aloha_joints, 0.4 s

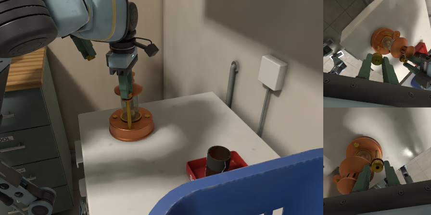R joints 144 7 -112 87 -60 76 83, 490 5 174, 0 0 -100, -23 -97 0, 31. L joints 141 48 -85 140 -85 85 146, 369 139 240, 39 -15 -91, 70 -59 40, 24. Torso joints 416. Base. Camera 553 -681 537, 5 85 -52, 100 -6 -1
[2.453, 0.831, -1.480, 2.451, -1.481, 1.479, 2.556, 0.21, 2.508, 0.130, -1.960, 1.511, -1.052, 1.320, 1.451, 0.29, 0.416, 0.000, 0.000, 0.000]

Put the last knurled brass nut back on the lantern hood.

[2.452, 0.832, -1.480, 2.452, -1.481, 1.478, 2.555, 0.12, 2.409, 0.162, -1.830, 1.512, -1.172, 1.416, 0.553, 0.29, 0.417, 0.000, 0.000, 0.000]
